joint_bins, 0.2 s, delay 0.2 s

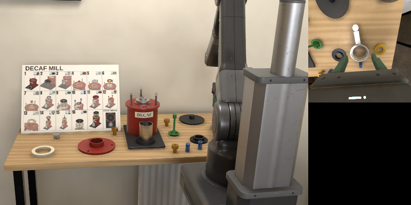R joints 10 39 92 0 49 -10, 514 -149 119, 0 1 -100, -1 -100 0, 72. Torso joints 491. Base. Camera -926 435 652, 93 -18 -32, -18 -98 3

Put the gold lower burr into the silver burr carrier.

144 140 123 128 121 112 167 128 128 128 128
